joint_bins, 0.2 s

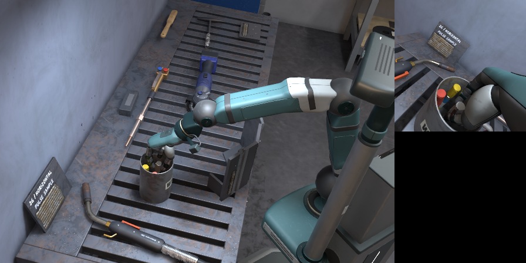R joints -55 8 105 29 12, 352 463 920, -8 10 -99, 70 72 1, 6, tips 16 32 124, 15 62 125, 7 44 68. Torso joints 411. Camera -428 943 1908, 58 -45 -67, -54 -84 10

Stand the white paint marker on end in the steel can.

128 128 128 128 128 20 128 124 128 128 131 128 128 128 128 128
